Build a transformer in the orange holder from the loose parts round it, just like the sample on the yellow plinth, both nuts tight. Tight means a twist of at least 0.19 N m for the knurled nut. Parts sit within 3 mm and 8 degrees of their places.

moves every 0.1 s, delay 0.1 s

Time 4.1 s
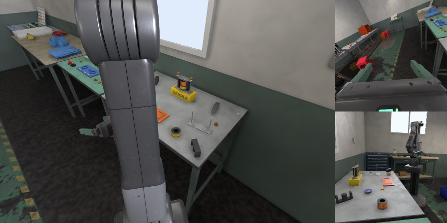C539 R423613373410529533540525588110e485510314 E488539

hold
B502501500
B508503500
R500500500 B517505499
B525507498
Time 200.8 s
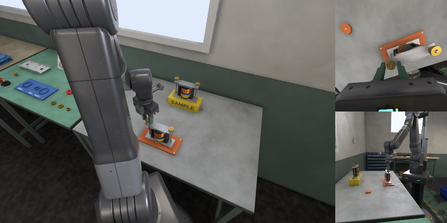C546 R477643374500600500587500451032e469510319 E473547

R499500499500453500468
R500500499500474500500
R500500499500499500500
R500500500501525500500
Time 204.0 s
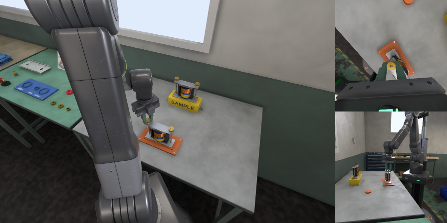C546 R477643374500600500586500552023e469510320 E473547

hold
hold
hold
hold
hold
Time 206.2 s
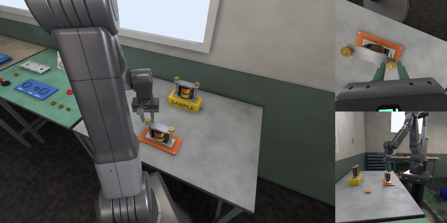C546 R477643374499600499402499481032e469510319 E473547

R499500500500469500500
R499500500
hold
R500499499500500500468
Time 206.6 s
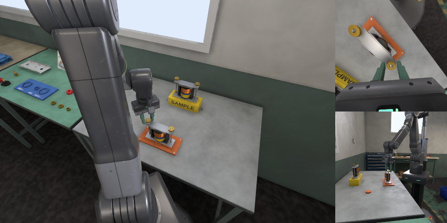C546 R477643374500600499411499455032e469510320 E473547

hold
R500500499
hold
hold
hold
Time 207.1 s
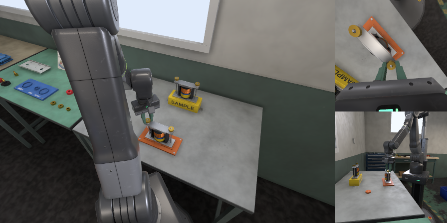C546 R477643374500600499411499454024e469510320 E473547

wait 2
R500500499500503500500
R500500499500516500500
R500500499500530500500
R500500499500537500500
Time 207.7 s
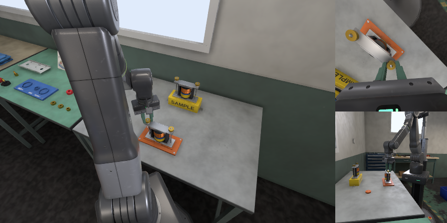C546 R477643374499600499405499470024e469510320 E473547

R500500499500538500500
R500500499500537500500
R500500499500537500500
R500500499500538500500
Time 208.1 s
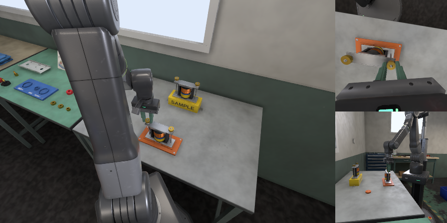C546 R477643374499600500406499534024e469510319 E473547

R500500499500539500500
R500500499500539500500
R500500499499539500500
R500500499499539500500
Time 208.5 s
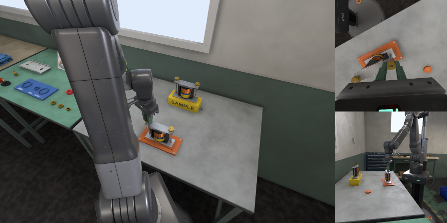C546 R477643374499600500435499576024e469510319 E473547

R500500500500539499500
R500500500500539499500
R500500499500540500500
R500500499500540500500
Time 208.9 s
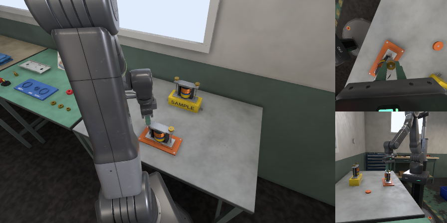C546 R477643374499600500489500599023e469510320 E473547

R500500500500540500500
R499500500500540500500
R499500499500541500500
R500500499500541499500
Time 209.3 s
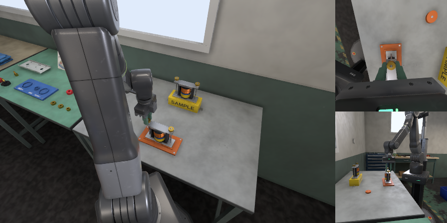C546 R477643374499600500547500588024e469510319 E473547

R500500499500540499500
R500500499500539500500
R500500499500537500510
R500500499500524500508
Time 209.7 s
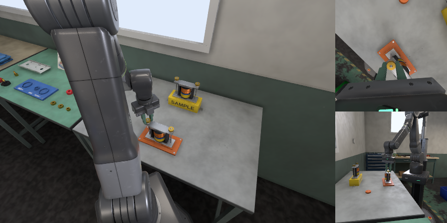C546 R477643374500600500591500541024e469510319 E473547

R500500500500509500500
hold
hold
hold
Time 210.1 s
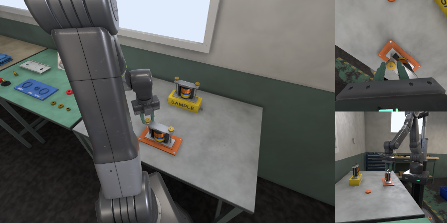C546 R477643374500600500594500534032e469510320 E473547

R500499499
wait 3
R500495499500498500504
R500489499500495500512
R505485497500491500500
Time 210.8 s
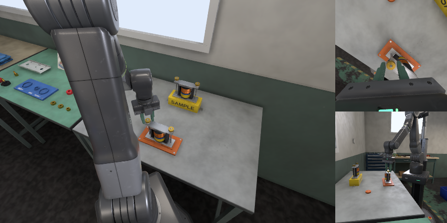C546 R477642374500600500593500536032e469510317 E473547

R511484494500488500500
R522489489500485500500
R531496485500482500500
R535499483500482500500
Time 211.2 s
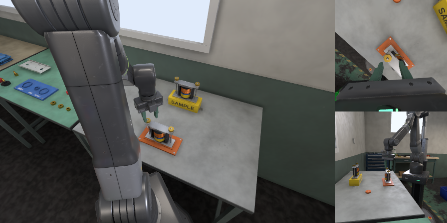C546 R483637372500600500586500551044e472508312 E473547

R535499483500482500500
R534500483500482499500
R532502484500483499495
R521508490500486500500
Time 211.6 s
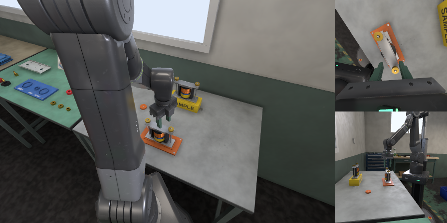C546 R500637363500600500566500575044e478507308 E473547

R510514495500489500492
R503515498500492499500
R500511499500495499500
R499506499500497499500
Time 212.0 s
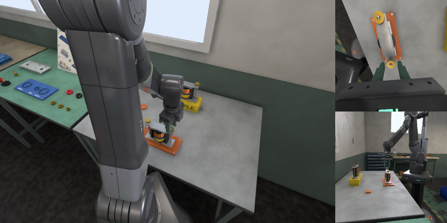C546 R504642361500600500554500584036e479508313 E473547

hold
R499500500500500500500
hold
hold
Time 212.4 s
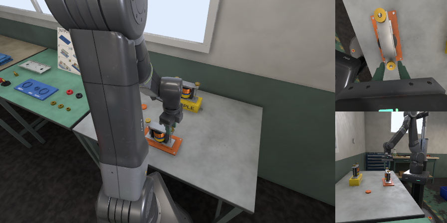C546 R504643361500600500552500585036e480509314 E473547

hold
R500499499500479500496
R500499499500457500500
R500500500500450500500
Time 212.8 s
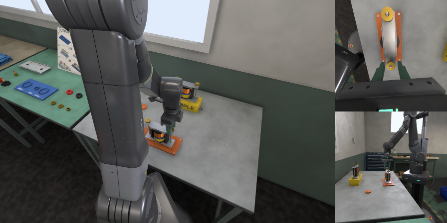C546 R504643361500600500522500597032e480509314 E473547

R499500500500450500500
R499500499500450500500
R499499499500449500500
R500499499500449500500
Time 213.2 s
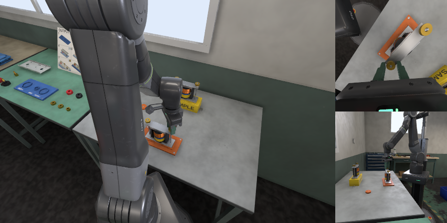C546 R504643361500600500447500585032e480509314 E473547

R500500500500450500500
R500500500500450500500
R499500499500449500500
R499499499500449500500
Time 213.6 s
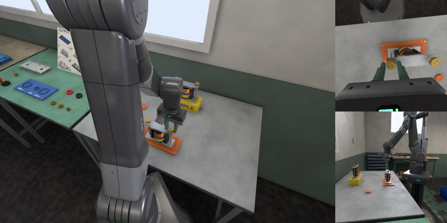C546 R504643361500600500403500524032e480509314 E473547

R500499500500450500500
R500500500500450500500
R500500499500450499500
R499500499500450499500
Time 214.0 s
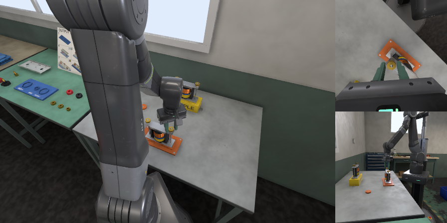C546 R504643361500600500409500458032e480509315 E473547

R499499499500449500500
R500499500500449500500
R500500500500450500500
R499500499500450500500
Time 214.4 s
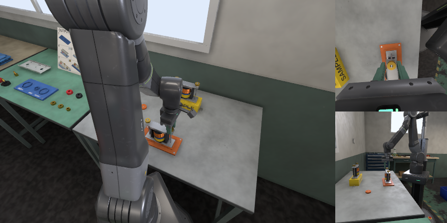C546 R504643361500600500474500403032e480509315 E473547

R499499499500453500500
R500499499500471500500
R500500500
R499500500500499500500
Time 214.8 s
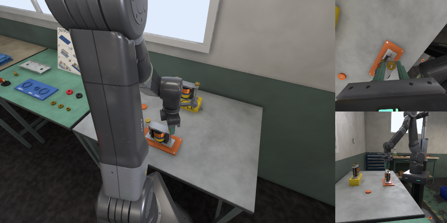C546 R504643361500600500519500402032e480509314 E473547

R499500500500500500468
hold
hold
hold
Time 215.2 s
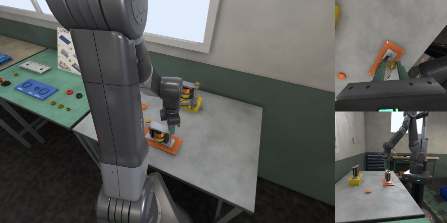C546 R504643362500600500519500402030e480509315 E473547

hold
hold
R500499499501504500500
R500499499501523500500
R500499499500543500500
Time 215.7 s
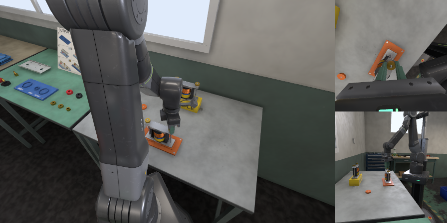C546 R504643361500600500512500401023e480509314 E473547

R500499500500552500500
R500499500500553500500
R500499500500553500500
R500499500500554500500
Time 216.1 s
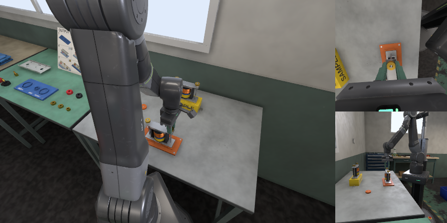C546 R504643361500600500447500415023e480509315 E473547

R500499500500554500500
R500499500500553500500
R500499500500553500500
R500499500500554500500
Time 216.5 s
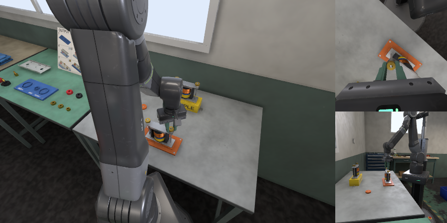C546 R504643361500600500400500491023e480509315 E473547

R500499499500554500500
R500499499500553500500
R500499500500548500500
R500499500500542500500
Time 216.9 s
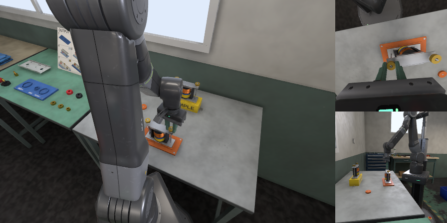C546 R504643361500600500419500558023e480509314 E473547

R500499499500540499500
R500499499500540499500
R500499499500539500500
R500499499500539500500
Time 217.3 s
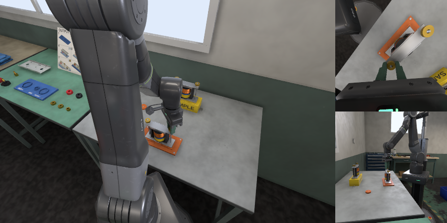C546 R504643361500600500468500595023e480509315 E473547

R500499499500540500500
R500499499500541500500
R499499500500541500500
R499499500500540500500
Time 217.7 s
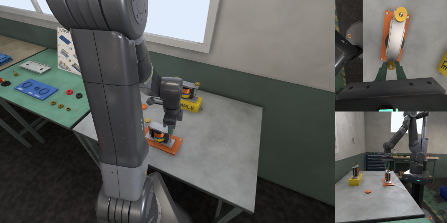C546 R504643361500600500526500597024e480509315 E473547

R500499500500540500500
R500499500500540500500
R500499500500540499500
R500499500500540499500
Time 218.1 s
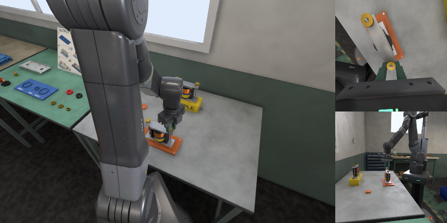C546 R504643361499600500576501565024e480509315 E473547

R500499501501540500500
R500500500501537500510
R500500500500523500509
hold
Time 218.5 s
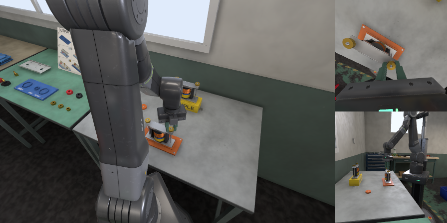C546 R504643361500600500599500512024e480509314 E473547

hold
hold
hold
hold
hold
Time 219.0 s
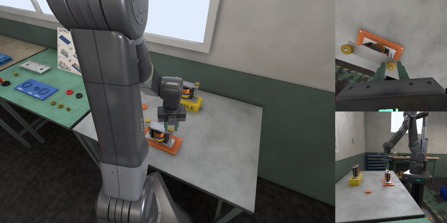C546 R504643361500600500600500504032e480509315 E473547

R500493499500500499504
R499485499500500500519
R498474500501499500500
R495466502501498500521
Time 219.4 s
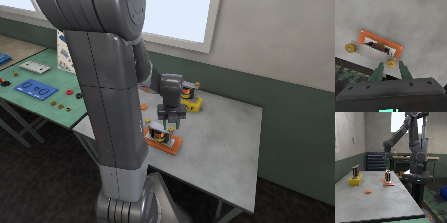C546 R504639361500600500600500505051e479508311 E473547

R485469508504493500500
R476477515506487501507
R472486517507484501500
R471492518508484502508
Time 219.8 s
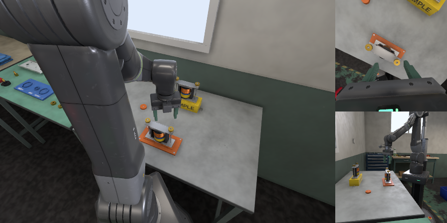C546 R497627366499600507598500519071e476505299 E473547

R470494518508484503500
R470493519508484503508
R469493518507484504500
R469494518507483504507
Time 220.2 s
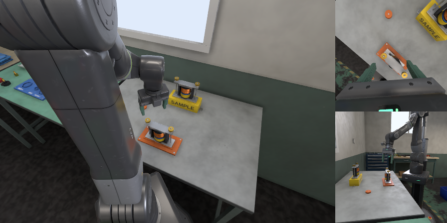C546 R484624375492598518591499542087e474505296 E473547

R469494518507484504500
R469493517507484505508
R469493516507484506500
R470493517506484506506
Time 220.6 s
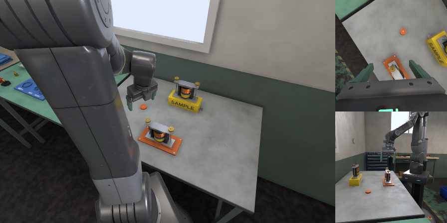C546 R468621383479595525575499566102e473505298 E473547

R472493515505485506500
R475494513504487505500
R483496509503491504500
R490497505502495503500
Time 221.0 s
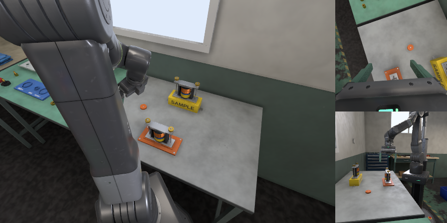C546 R458618389469591525562499578108e472505301 E473547

R495498502
hold
R500500499500499500500
hold
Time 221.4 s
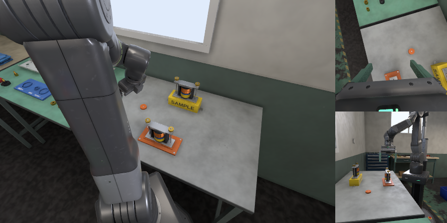C546 R456618390466591525560500580108e472506302 E473547

hold
hold
hold
hold
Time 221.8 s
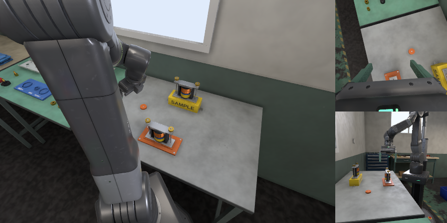C546 R456618390466591525559500581108e472506303 E473547

hold
hold
hold
hold
